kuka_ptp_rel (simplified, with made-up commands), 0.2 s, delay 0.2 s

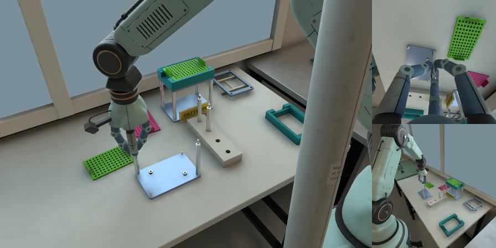R joints -55 30 97 -9 49 64, 287 425 99, 0 0 -100, 100 -5 0, 5, tips 0 -11 146, 12 2 147, -8 6 146. Torso joints 272. Base. Camera -291 432 634, 75 -18 -64, -25 -97 -2

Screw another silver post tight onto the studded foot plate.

PTP_REL {A1 0.03, A2 0.17, A3 -0.28, A4 0.16, A5 0.42, A6 8.99}
GRIP(8.0)
SET_index({index_x -1.5, index_y 1.3, index_z -0.1})
